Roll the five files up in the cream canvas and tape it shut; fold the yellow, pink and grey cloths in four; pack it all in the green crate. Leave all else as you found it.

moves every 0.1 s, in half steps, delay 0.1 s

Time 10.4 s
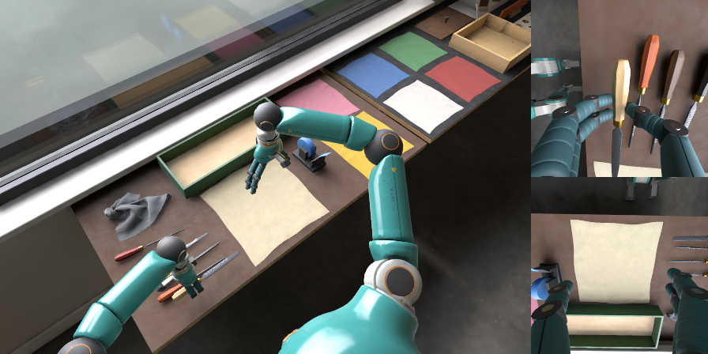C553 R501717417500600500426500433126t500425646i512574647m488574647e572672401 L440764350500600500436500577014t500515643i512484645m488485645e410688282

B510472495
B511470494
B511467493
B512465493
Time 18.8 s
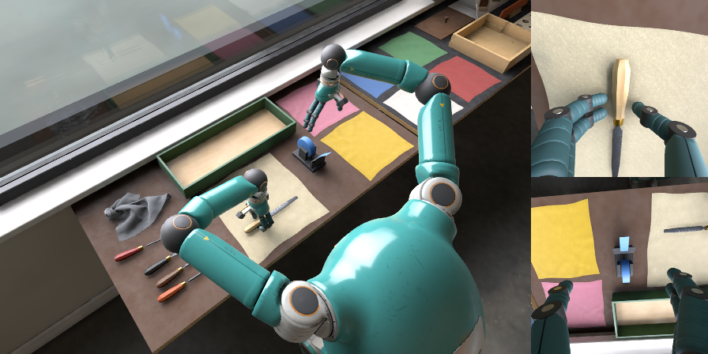C553 R548717477500600500420500440126t500425646i512574647m488574647e618672455 L490773410500600500438500578034t500526645i512475646m488475647e447692352

L500462500
L492458496
L484458490
L460462481
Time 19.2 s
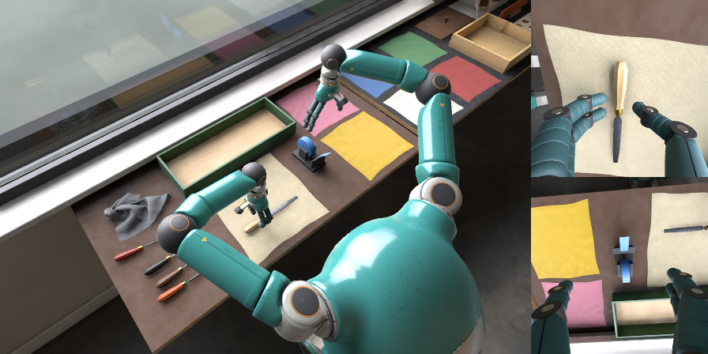C553 R548717477500600500420500440126t500425646i512574647m488574647e618672455 L488765409500600500438500578035t500527645i512474646m488474647e446688350

L430466466
L413474458
L410486455e476488424
L409494458
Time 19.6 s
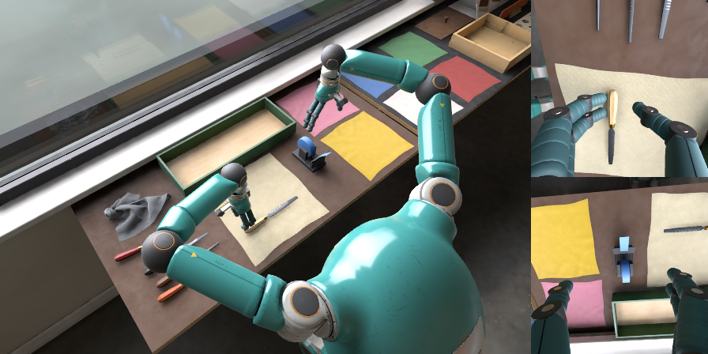C553 R547717477500600500420500440126t500425646i512574647m488574647e618672455 L473758402500600500438500578035t500527645i512474646m488474647e441685338

L406498461
L404502462
L401502460
L401502460501500502500
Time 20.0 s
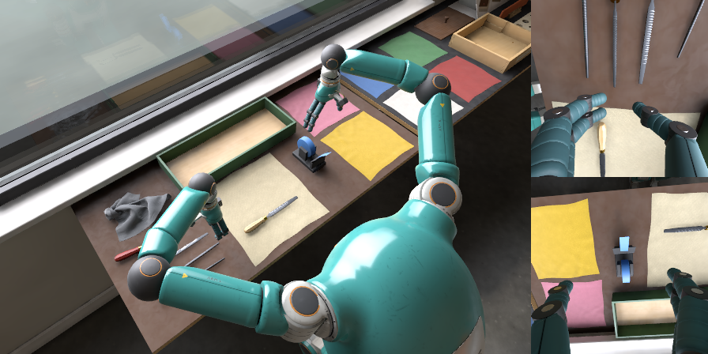C553 R548717477500600500420500440126t500425646i512574647m488574647e618672455 L452758393501600500438500578035t500527645i512474646m488474647e436685322

L401502460
L406502463e499500463
L413502463e501494470
L421502464e500502473
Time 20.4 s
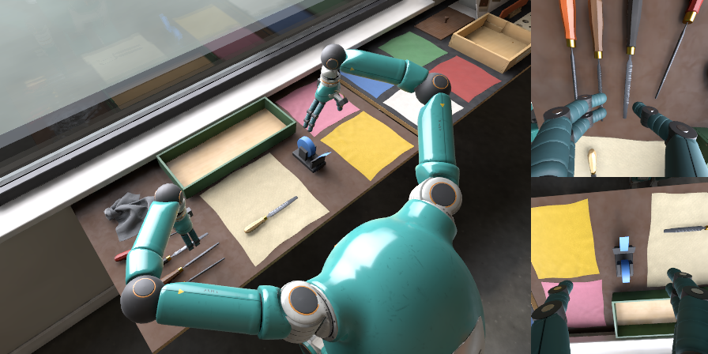C553 R548717477500600500420500440126t500425646i512574647m488574647e618672455 L430758385500600500438500578035t500527645i512474646m488474647e435686312

L430502466e500504479
L443506468
L457510470
L469518474
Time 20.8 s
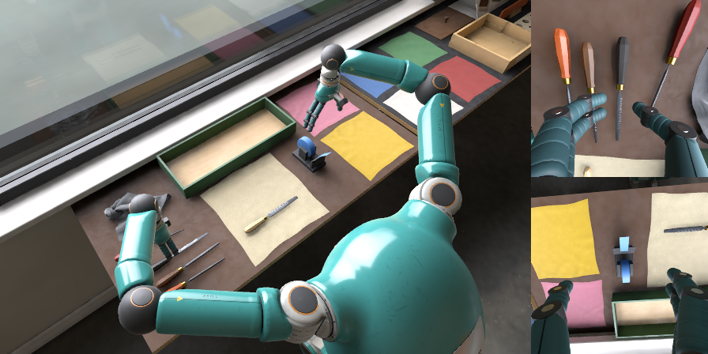C553 R548717477500600500420500440126t500425646i512574647m488574647e618673455 L416759377501600500438500578035t500527645i512474646m488474647e435686306

L476530478
L484534484
L490528488
L494516494
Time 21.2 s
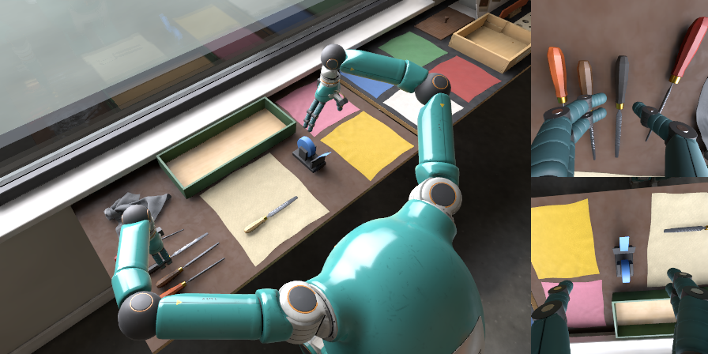C553 R548717477500600500420500440126t500425646i512574647m488574647e618673455 L411766373500600500438500578035t500527645i512474646m488474647e435688304

L497506499
hold
hold
L500502500
L500508500
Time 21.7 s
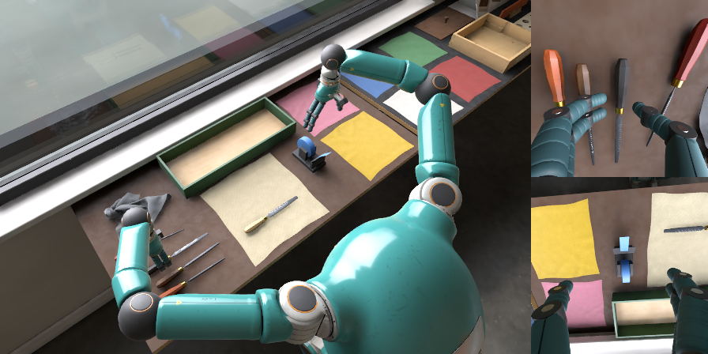C553 R548717477500600500420500440126t500425646i512574647m488574647e618673455 L411767373500600500438500578035t500527645i512474646m488474647e435689304

L500514500
L499520498
L501524497
L502522499
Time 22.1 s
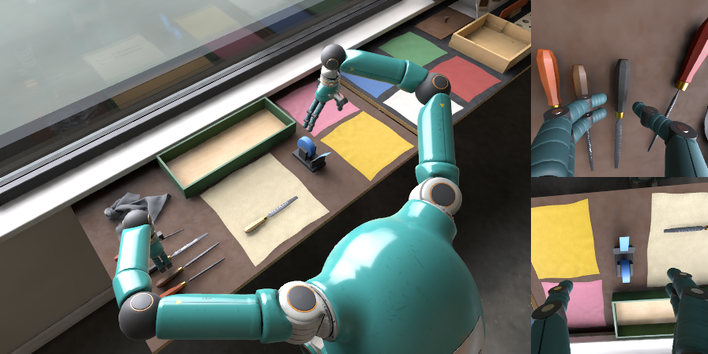C553 R548717477500600500420500440126t500425646i512574647m488574647e618673455 L411771372500600500438500578035t500527645i512474646m488474647e435690304

L500518500500502500500
L499514498
L500508500
L500504500
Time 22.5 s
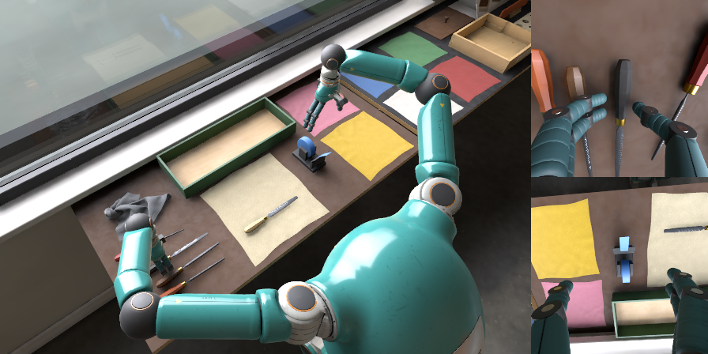C553 R548717477500600500420500440126t500425646i512574647m488574647e618673455 L411774372500600500439500579035t500527645i512474646m488474647e434691305

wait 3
Lt500499500m500501500
Lt500494499i500504500m500504499
Lt500498500i500501500m500501500
Lt500494498i500505499m500505499
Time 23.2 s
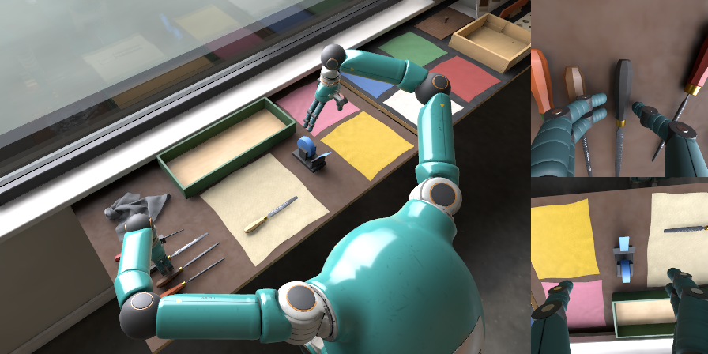C553 R548717477500600500420500440126t500425646i512574647m488574647e618673455 L411775372500600500439500579033t500525645i512475646m488475646e434692305

Lt500501500i500499500m500499500
Lt500496499i500503499m500503499
Lt500500501i500501501m500501501
Lt500498500i500502500m500502500
Lt500493498i500506499m500506499
Lt500490497i500508498m500509498
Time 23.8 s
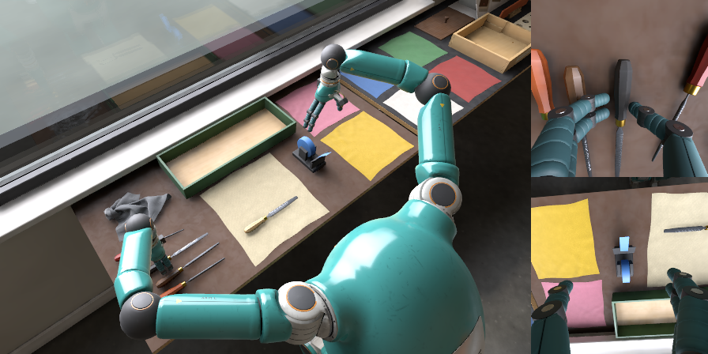C553 R548717477500600500420500440126t500425646i512574647m488574647e618673455 L411775372500600500439500579025t500521645i512479646m488479646e434692305

hold
Lt500496499i500504499m500503499
Lt500493497i500506498m500505498
Lt500491497i500507498m500507498
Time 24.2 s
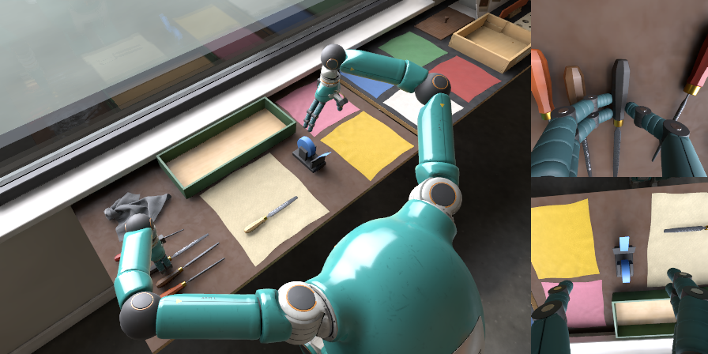C553 R548717477500600500420500440126t500425646i512574647m488574647e618673455 L411775372500600500439500579016t500516643i512483645m488484645e434692305

Lt500485494i500512496m500511496
Lt500484493i500514495m500513495
Lt500482492i500515495m500515495
Li500516495
hold
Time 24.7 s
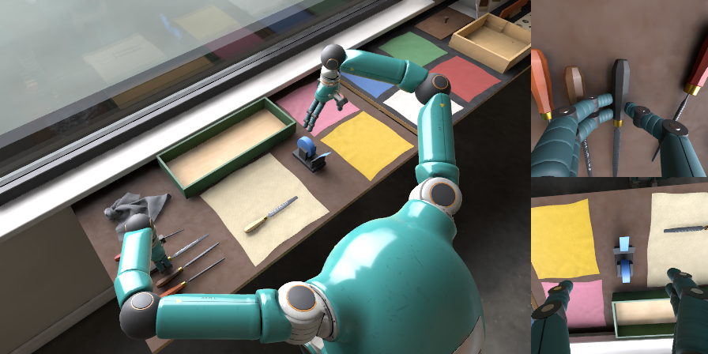C553 R548717477500600500420500440126t500425646i512574647m488574647e618673455 L411775372500600500439500579014t500515643i512483645m488484645e434692305

hold
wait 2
L500492500
L501482502
L501472502
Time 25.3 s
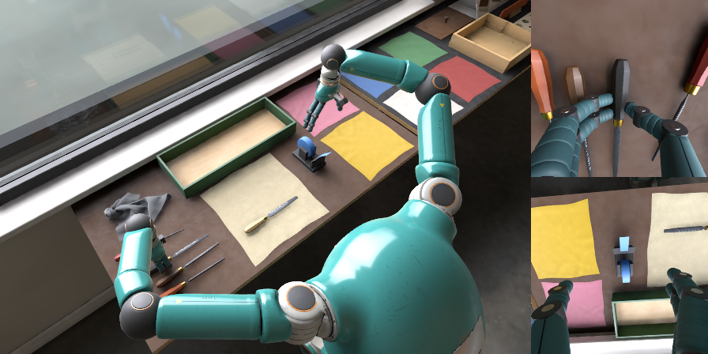C553 R548717477500600500420500440126t500425646i512574647m488574647e618673455 L411774372500600500439500579013t500515643i512484646m488485646e434691305

L503464503
L511458507
L521456514
L545456528
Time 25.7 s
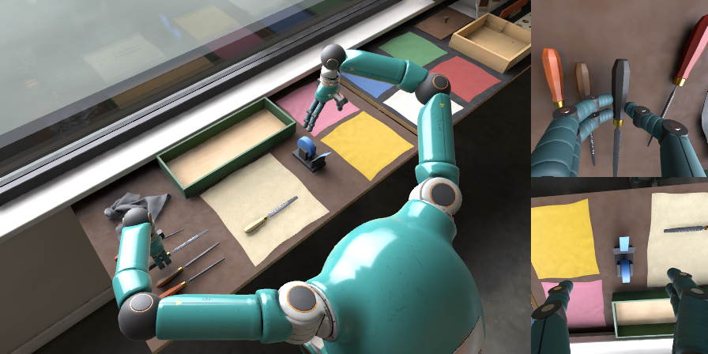C553 R548717477500600500420500440126t500425646i512574647m488574647e618673455 L412766373500600500439500579013t500515643i512484646m488485646e435689304

L568456541e502480520
L583464549e502480533
L587478550
L587492550
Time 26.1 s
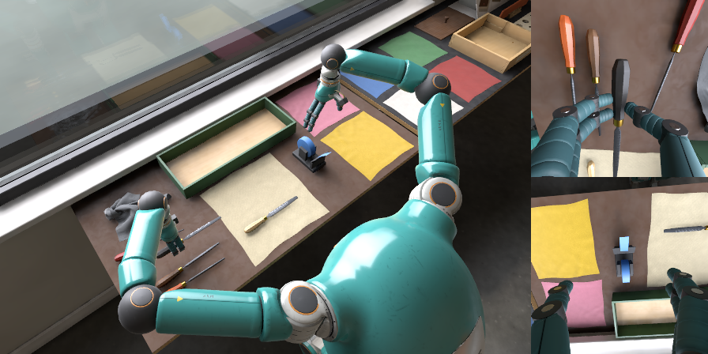C553 R548717477500600500420500440126t500425646i512574647m488574647e618672455 L425757381500600500439500579013t500515643i512484646m488485646e435685308

L585498550
L586502552
L588504552499498498500e507496563
L590504553
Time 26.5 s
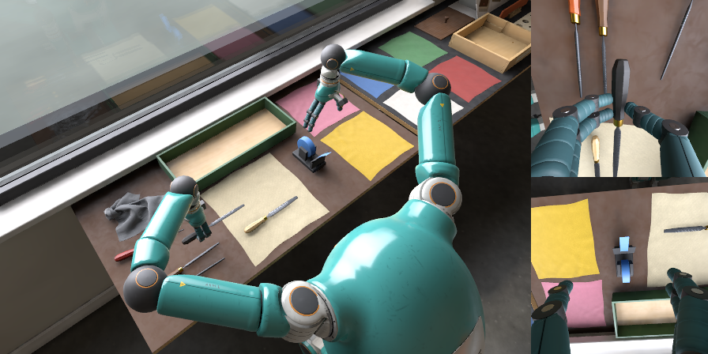C553 R548717477500600500420500440126t500425646i512574647m488574647e617672455 L445756392500600500438500579013t500515643i512484646m488485646e436685318

L590506551
L587506550
L580508548
L570508543500498500500
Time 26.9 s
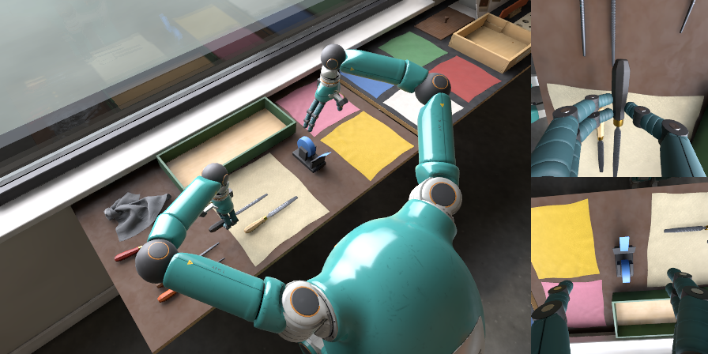C553 R548717477500600500420500440126t500425646i512574647m488574647e617672455 L465758403500600500438500578013t500515643i512484646m488485646e439685334

L562510537e524500555
L552512530
L541516525
L531522519
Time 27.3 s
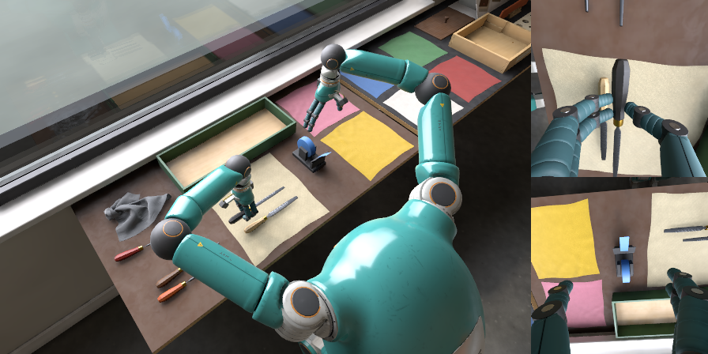C553 R548717477500600500420500440126t500425646i512574647m488574647e617672455 L479760411500600500437500578013t500515643i512484646m488485646e444686346

L524526515
L516524512
L511518507
hold
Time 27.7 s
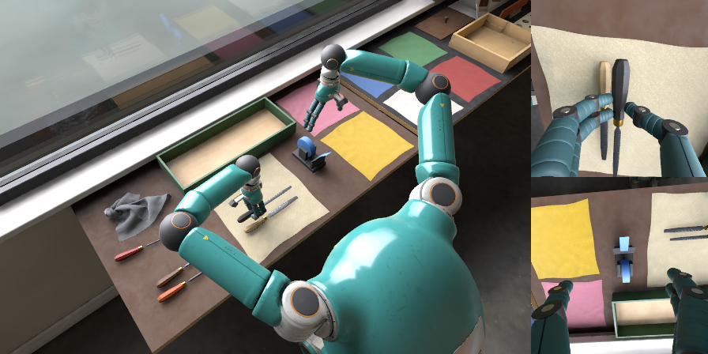C553 R548717477500600500420500440126t500425646i512574647m488574647e618672455 L485765415500600500437500578013t500515643i512484646m488485646e447689352

L500502500
hold
L500500500
hold
L500504500
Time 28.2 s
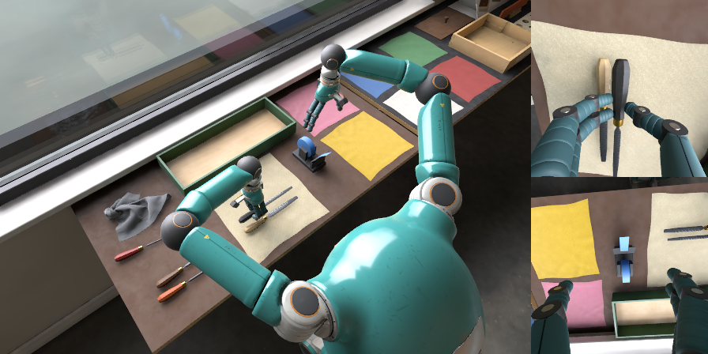C553 R548717477500600500420500440126t500425646i512574647m488574647e618672455 L485766415500600500437500578013t500515643i512484646m488485646e447689353

L500508500
L500510500i500516493
L500510500
L501510497
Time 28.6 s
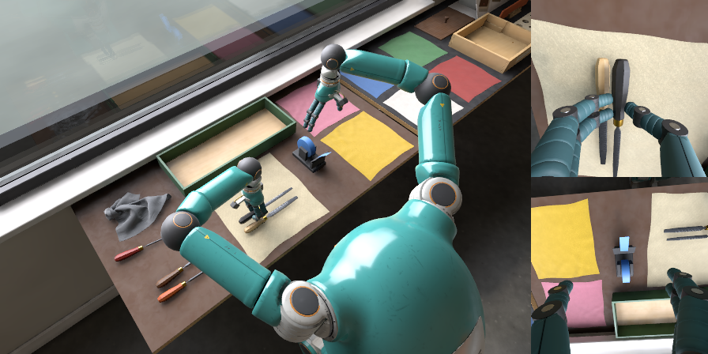C553 R548717477500600500420500440126t500425646i512574647m488574647e618672455 L485768415500600500437500578013t500515643i512484646m488485646e447690353

L501510497
L500506500
hold
hold
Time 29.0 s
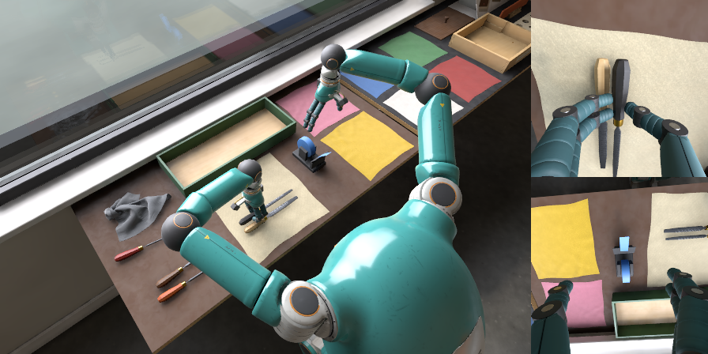C553 R548717477500600500420500440126t500425646i512574647m488574647e618672455 L485770415500600500437500578013t500515643i512484646m488485646e447691353

hold
L500502500
L500504500
L500504500
L500504500
L500506500
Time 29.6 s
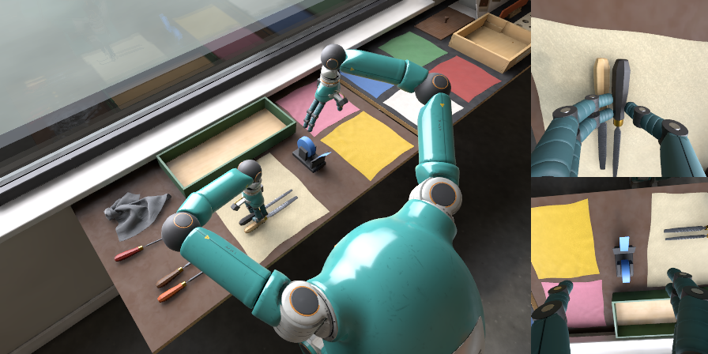C553 R548717477500600500420500440126t500425646i512574647m488574647e618672455 L485770415500600500437500578013t500515643i512484646m488485646e447692353

L500506500
L500504500
L500504500
L500504500
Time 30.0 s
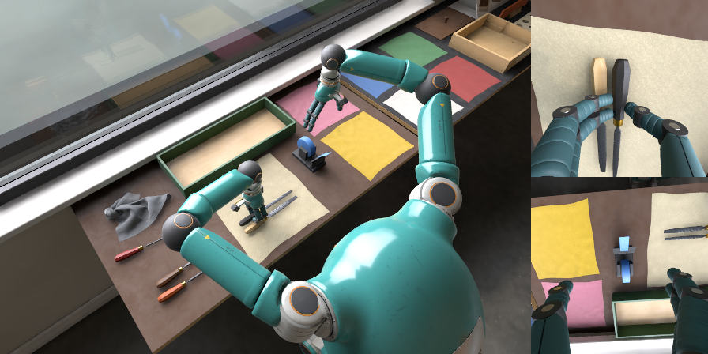C553 R548717477500600500420500440126t500425646i512574647m488574647e618672455 L485772415500600500437500578013t500515643i512484646m488485646e447692354

L502506499
L502506499
L500504500
L500504500
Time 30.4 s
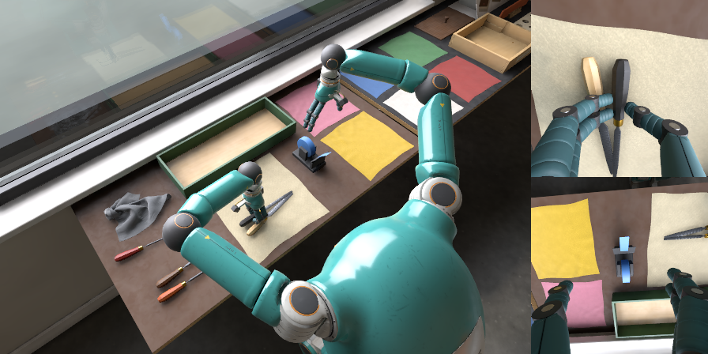C553 R548717477500600500420500440126t500425646i512574647m488574647e618672455 L486773415500600500437500578013t500515644i512484646m488485646e447693354

hold
hold
hold
hold
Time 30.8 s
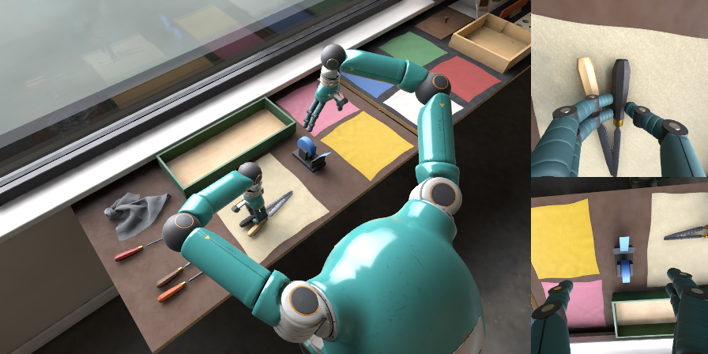C553 R548717477500600500420500440126t500425646i512574647m488574647e618672455 L486773415500600500437500578013t500515644i512484646m488485645e447693354

L500502500t500485494i500513495m500511496
L500504500t500489496i500511496m500509497
Lt500492497i500508497m500506498
L498502501t500494498i500506498m500504499
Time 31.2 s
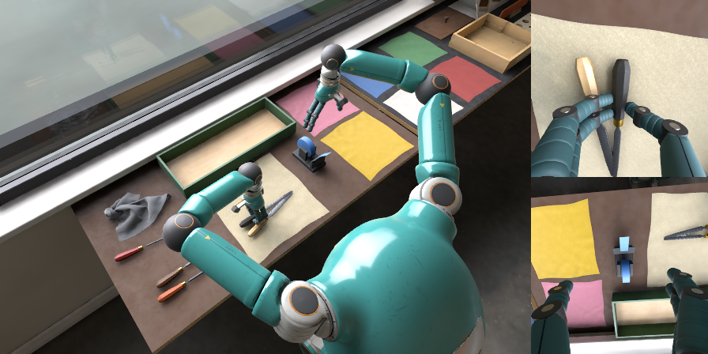C553 R548717477500600500420500440126t500425646i512574647m488574647e618672455 L486774415500600500437500578014t500515644i512484646m488485646e447694354

L498502501t500496499i500504499m500502500
L498502501t500498500i500501500m500501500
L499500503t500500499i500499500m500499500
Lt500501500i500498500m500498500
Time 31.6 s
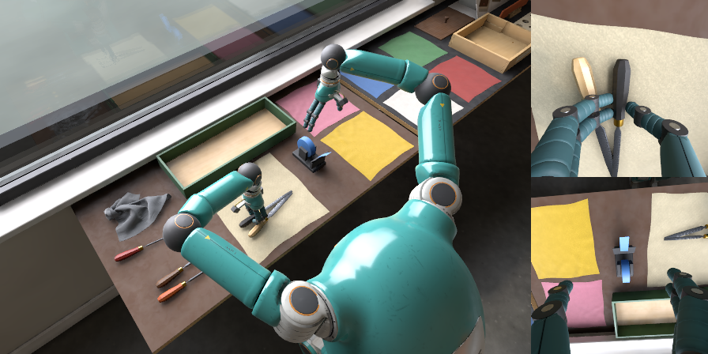C553 R548717477500600500420500440126t500425646i512574647m488574647e618672455 L485774415500600500437500578016t500517645i512484646m488484646e447694354

Lt500503500i500497500m500497500
L498500501t500503500i500497500m500497500
hold
hold
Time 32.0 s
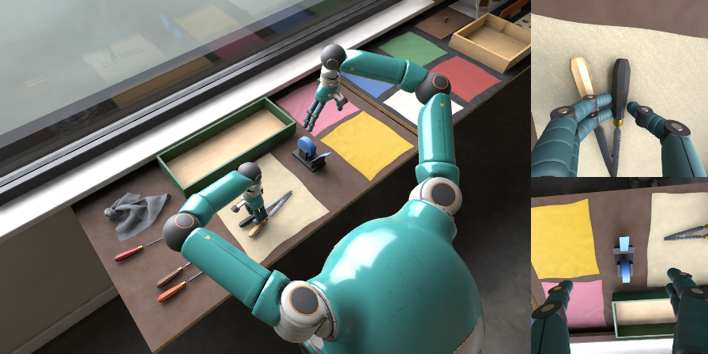C553 R548717477500600500420500440126t500425646i512574647m488574647e618672455 L485774416500600500437500578021t500519645i512481646m488482646e447694354

hold
hold
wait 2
L500496500t500501500i500499500m500498500
L500490500t500503500i500497500m500496500
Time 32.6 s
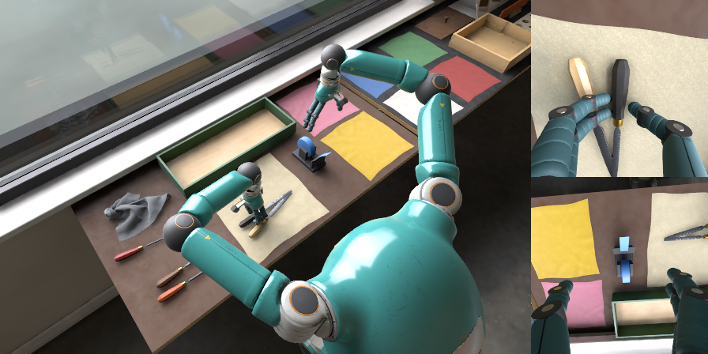C553 R548717477500600500420500440126t500425646i512574647m488574647e618672455 L485774416500600500437500578023t500521645i512479646m488481646e447694354

L499484498t500504500i500497500m500496500
L499480498t500505500i500496500m500495500
L499484498t500505500i500496500m500495500
L499490496t500505501i500495501m500495501
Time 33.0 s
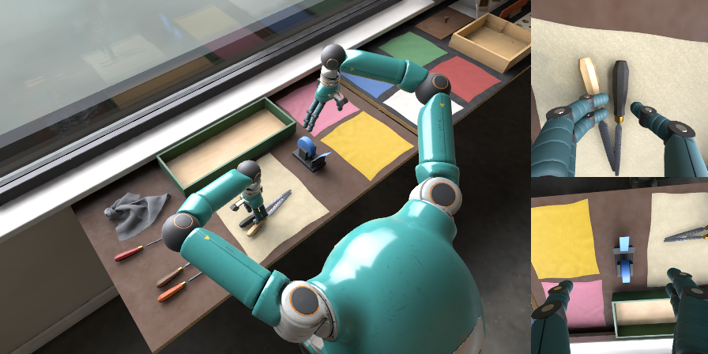C553 R548717477500600500420500440126t500425646i512574647m488574647e618672455 L485771415500600500437500578031t500524645i512476646m488477646e447692353

L500494494t500505501i500495501m500495501
L500496494t500505500i500495500m500495500
L499498492t500505500i500495500m500495500
L501498491500502500500
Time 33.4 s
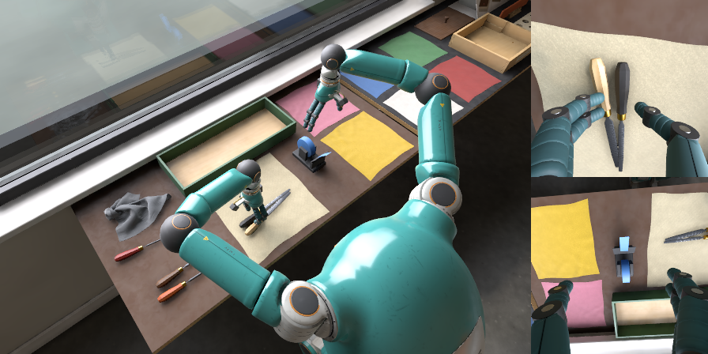C553 R548717477500600500420500440126t500425646i512574647m488574647e618672455 L485769414500600500437500578043t500531645i512471647m488471647e447691352

L503498489t500504500i500495500m500495500
L503498489t500504500
L501498489t500505500i500495500m500495500
L501500489e498488492
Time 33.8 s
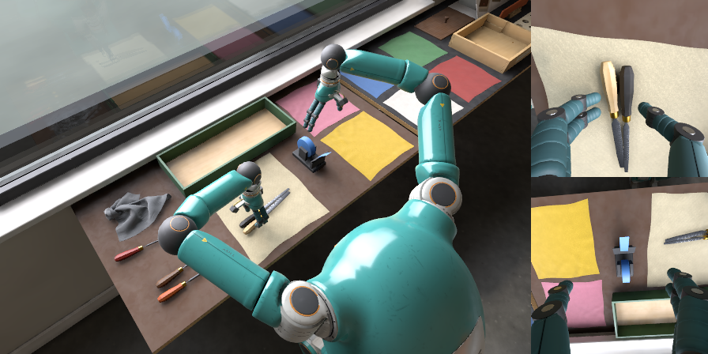C553 R548717477500600500420500440126t500425646i512574647m488574647e618672455 L485769412500600500438500578053t500535645i512466647m488466647e446691351

L501500489500502500500t500505500i500495500m500495500e498492494
L503498491
L501500491t500505500i500494500m500494500
L500500494i500496500m500496500
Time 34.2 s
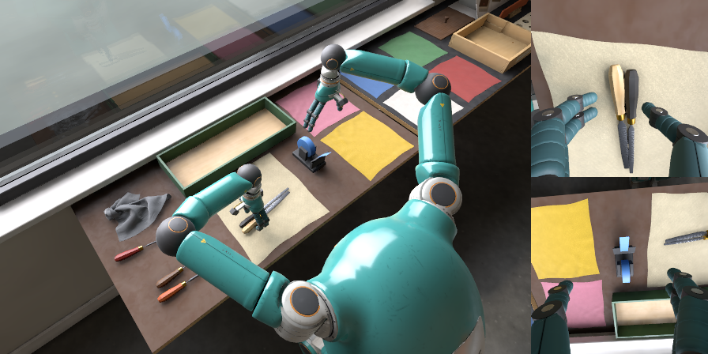C553 R548717477500600500420500440126t500425646i512574647m488574647e618672455 L485769410500600500439500579063t500541645i512461647m488461647e445690349

L501506496t500504500i500496500m500496500
L501510496
L501518496
L499524496
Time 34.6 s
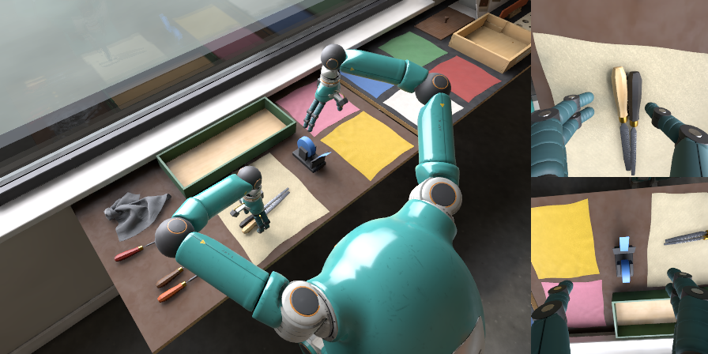C553 R548717477500600500420500440126t500425646i512574647m488574647e618672455 L485770409500600500439500579071t500545645i512456647m488456647e445690349

L499520498
L500512500
hold
hold
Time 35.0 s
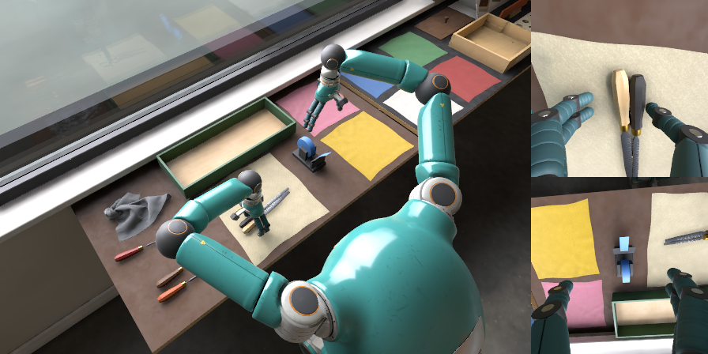C553 R548717477500600500420500440126t500425646i512574647m488574647e618672455 L485774408500600500439500579072t500545645i512456647m488456647e445692349

Lt500497500i500503500m500503500
Lt500496500
L498500501t500498500
Lt500495500i500503500m500503500
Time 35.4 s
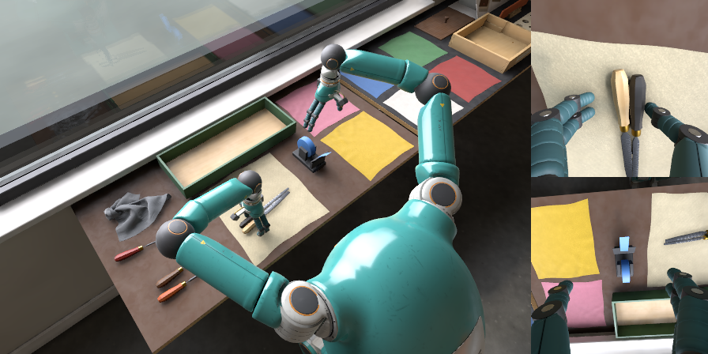C553 R548717477500600500420500440126t500425646i512574647m488574647e618672455 L485774408500600500439500579068t500543645i512458647m488458647e445692349

L500502500t500497500i500503500m500503500
L501502502t500496500i500503500m500503500
Lt500491499i500507499m500507499
L499500503t500485498i500512499m500512499
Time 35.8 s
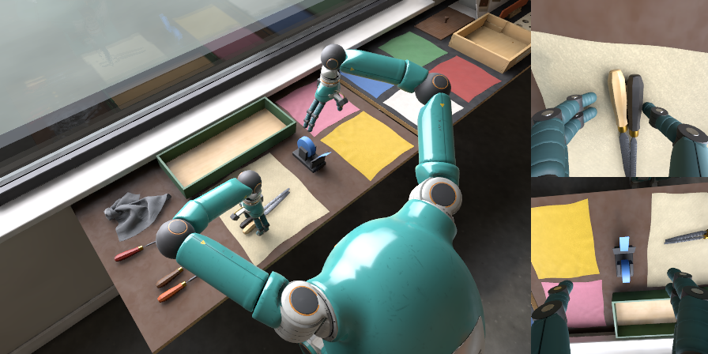C553 R548717477500600500420500440126t500425646i512574647m488574647e618672455 L485774408500600500439500579061t500539645i512461647m488461647e445692349

L497500503i500510499m500510499
L497500503t500488498i500511499m500511499
L497500503t500506502i500498501m500498501
L497500503t500508502
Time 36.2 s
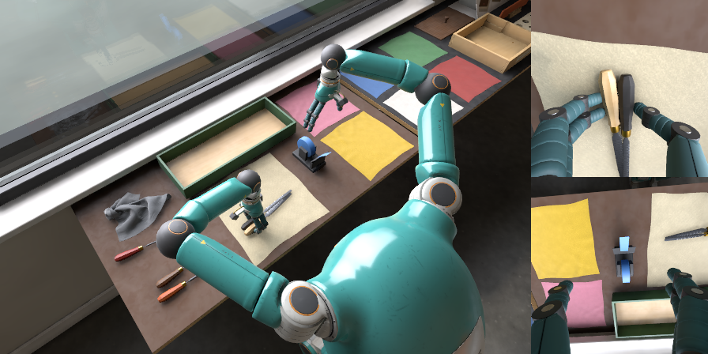C553 R548717477500600500420500440126t500425646i512574647m488574647e618672455 L485774409500600500439500579038t500527644i512470646m488473645e445693349

L499500503t500509502m500494501
Lt500503500m500497500
Lt500500499m500499500
hold
Lt500499500
Lt500501500i500499499m500499500
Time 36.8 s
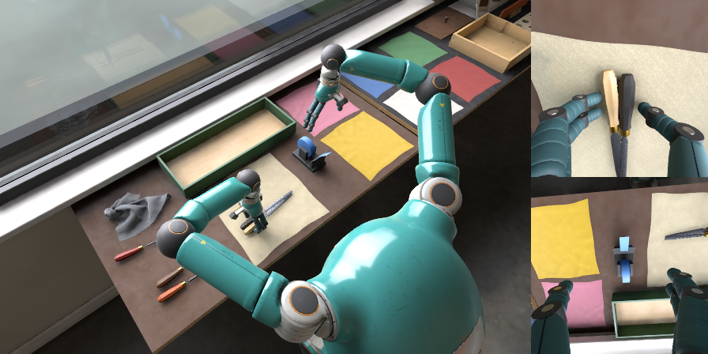C553 R548717477500600500420500440126t500425646i512574647m488574647e618672455 L484774409500600500439500579050t500534645i512467647m488467647e445693349

L500498500
L502494499t500502500i500497500m500497500
L502486499
L499478498t500500501i500499500m500499500
L495466497
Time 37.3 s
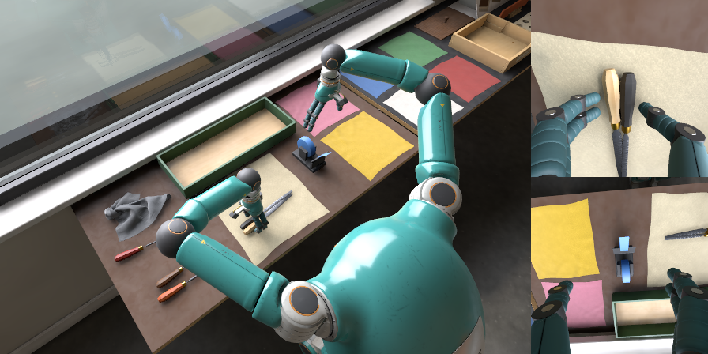C553 R548717477500600500420500440126t500425646i512574647m488574647e618672455 L485772409500600500439500579054t500536645i512465647m488465647e445692349

L490456495t500499500
L479454486t500496499i500503500m500503500
L464460478
L440468464t500496500e479480440
